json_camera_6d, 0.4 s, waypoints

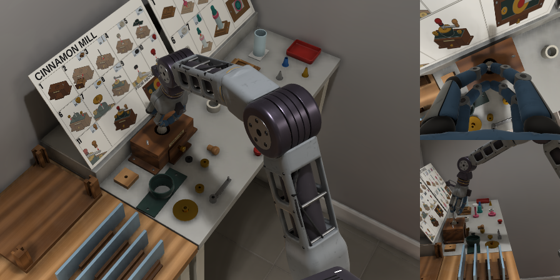R -125 -65 1457, -21 41 89, 82 -42 38, 3, tips 18 -11 146, 18 8 147, -18 6 145, -18 -6 146. Camera 1194, 1 -66 -75
{"arm": {"position": [-0.125, -0.065, 1.457], "rotation": [-0.529, -0.811, 0.249, 0.823, -0.419, 0.382], "gripper": 0.003, "thumb": [0.018, -0.011, 0.146], "index": [0.018, 0.008, 0.147], "middle": [-0.018, 0.006, 0.145], "ring": [-0.018, -0.006, 0.146]}}

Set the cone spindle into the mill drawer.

{"arm": {"position": [-0.123, -0.059, 1.459], "rotation": [-0.521, -0.826, 0.216, 0.825, -0.422, 0.376], "gripper": 0.000, "thumb": [0.018, -0.001, 0.142], "index": [0.018, -0.006, 0.141], "middle": [-0.018, -0.005, 0.140], "ring": [-0.018, 0.006, 0.140]}}
